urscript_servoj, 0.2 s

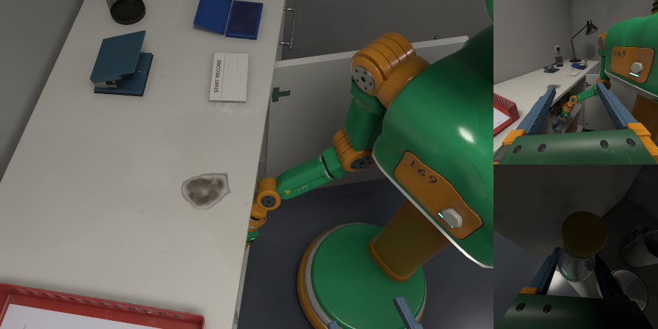R joints -4 -6 23 68 -150 24 -44, 392 -236 117, 69 -3 -73, -7 -100 -3, 58. L joints 41 46 -30 89 -38 89 -70, 314 66 535, -30 -95 -7, -95 30 6, 80. Torso joints 702. Camera 480 46 1113, -27 -38 -89, -81 59 -1
servoj([-0.0644, -0.1006, 0.4093, 1.1862, -2.6212, 0.4251, -0.7688]) # right
rq_move(72) # right
servoj([0.7071, 0.8078, -0.5174, 1.5479, -0.6669, 1.5546, -1.2296]) # left
rq_move(0) # left
set_torso([0.702])

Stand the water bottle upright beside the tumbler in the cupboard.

servoj([0.0211, -0.0268, 0.4015, 1.0692, -2.5765, 0.4137, -0.7792]) # right
rq_move(84) # right
servoj([0.7054, 0.8079, -0.5170, 1.5479, -0.6657, 1.5562, -1.2314]) # left
